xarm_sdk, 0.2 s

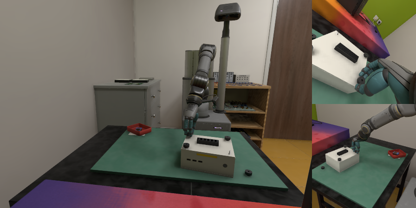R 537 -52 759, -1 0 -100, 92 -39 -1, 20, tips 12 22 104, 20 54 105, 6 56 105. Base. Camera 1182 -65 1010, -96 -19 -21, -20 98 0
arm.set_servo_cartesian([537.1, -52.4, 759.0, -179.4, 0.0, 66.7])
arm.set_gripper_position(213)
arm.move_thumb(12.3, 22.4, 104.2)
arm.move_index(20.0, 54.5, 105.2)
arm.move_middle(5.9, 55.8, 105.1)
base.move(0.0, 0.0, 0.0)

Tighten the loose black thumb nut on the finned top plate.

arm.set_servo_cartesian([541.5, -55.4, 761.8, -179.5, 0.1, 66.2])
arm.set_gripper_position(332)
arm.move_thumb(12.4, 17.1, 104.1)
arm.move_index(20.0, 61.5, 105.2)
arm.move_middle(5.9, 61.3, 105.1)
base.move(0.0, -0.1, 0.0)
